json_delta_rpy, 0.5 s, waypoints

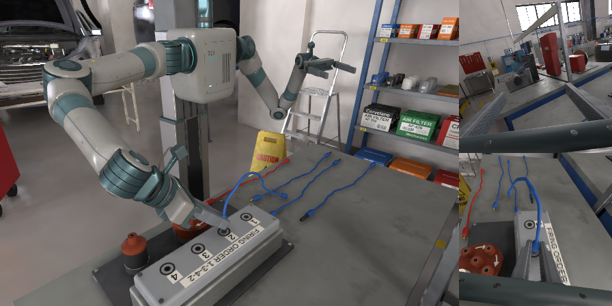R 583 -546 148, 29 67 -69, 92 -39 0, 16. L 553 269 379, 85 -52 -7, -52 -85 -10, 128. Base. Camera 913 -937 573, -55 71 -44, 79 62 1

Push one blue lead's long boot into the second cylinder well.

{"right": {"position": {"x": 0.0, "y": 0.6, "z": -17.5}, "rotation": {"roll": -0.3, "pitch": -0.1, "yaw": -0.1}, "grip": 0.00}, "left": {"position": {"x": 0.3, "y": 0.1, "z": 0.0}, "rotation": {"roll": 0.0, "pitch": -0.1, "yaw": 0.0}}, "base": {"forward": 0.1, "left": 0.0, "turn_left": 0.0}}
